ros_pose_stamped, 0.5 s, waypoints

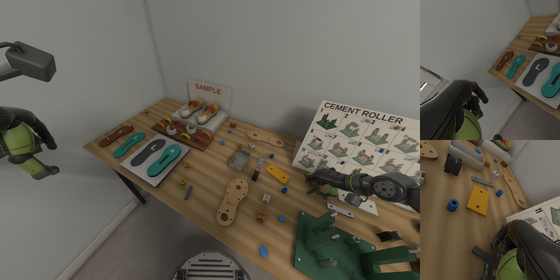R 372 -411 7, -1 0 -100, 91 42 -1, 11, tips 17 28 106, 17 66 108, 6 44 74, -10 40 66, -21 39 60. L 262 299 332, 0 0 -100, -77 -64 0, 38, tips 15 -10 115, 15 -84 116, 6 -44 74, -10 -40 66, -21 -39 59. Base. Head 1 44. Camera 102 1 542, 72 1 -70, 2 -100 0
right_pose: {position: {x: 0.3721, y: -0.4105, z: 0.0068}, orientation: {x: -0.540, y: -0.842, z: 0.003, w: 0.004}}
right_gripper: {position: 0.0115}
right_thumb: {thumb_x: 0.0172, thumb_y: 0.0283, thumb_z: 0.1059}
right_index: {index_x: 0.0174, index_y: 0.0659, index_z: 0.1076}
right_middle: {middle_x: 0.0062, middle_y: 0.0436, middle_z: 0.0742}
right_ring: {ring_x: -0.0098, ring_y: 0.0404, ring_z: 0.0658}
right_little: {little_x: -0.0212, little_y: 0.0390, little_z: 0.0597}
left_pose: {position: {x: 0.2623, y: 0.2994, z: 0.3320}, orientation: {x: -0.907, y: 0.422, z: 0.003, w: 0.001}}
left_gripper: {position: 0.0384}
left_thumb: {thumb_x: 0.0153, thumb_y: -0.0104, thumb_z: 0.1147}
left_index: {index_x: 0.0149, index_y: -0.0836, index_z: 0.1156}
left_middle: {middle_x: 0.0062, middle_y: -0.0439, middle_z: 0.0745}
left_ring: {ring_x: -0.0097, ring_y: -0.0404, ring_z: 0.0659}
left_little: {little_x: -0.0213, little_y: -0.0388, little_z: 0.0594}
base: {forward: 0.0000, left: 0.0000, turn_left: 0.000}
head: {pan: 0.017, tilt: 0.771}

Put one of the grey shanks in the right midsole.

right_pose: {position: {x: 0.3721, y: -0.4103, z: -0.0003}, orientation: {x: -0.540, y: -0.842, z: 0.003, w: 0.004}}
right_gripper: {position: 0.0057}
right_thumb: {thumb_x: 0.0172, thumb_y: 0.0323, thumb_z: 0.1059}
right_index: {index_x: 0.0174, index_y: 0.0609, index_z: 0.1076}
right_middle: {middle_x: 0.0062, middle_y: 0.0441, middle_z: 0.0741}
right_ring: {ring_x: -0.0099, ring_y: 0.0404, ring_z: 0.0650}
right_little: {little_x: -0.0209, little_y: 0.0391, little_z: 0.0598}
left_pose: {position: {x: 0.2620, y: 0.2993, z: 0.3321}, orientation: {x: -0.907, y: 0.422, z: 0.002, w: 0.001}}
left_gripper: {position: 0.0382}
left_thumb: {thumb_x: 0.0153, thumb_y: -0.0110, thumb_z: 0.1145}
left_index: {index_x: 0.0146, index_y: -0.0830, index_z: 0.1156}
left_middle: {middle_x: 0.0062, middle_y: -0.0439, middle_z: 0.0746}
left_ring: {ring_x: -0.0097, ring_y: -0.0404, ring_z: 0.0660}
left_little: {little_x: -0.0205, little_y: -0.0382, little_z: 0.0585}
base: {forward: 0.0001, left: 0.0000, turn_left: 0.000}
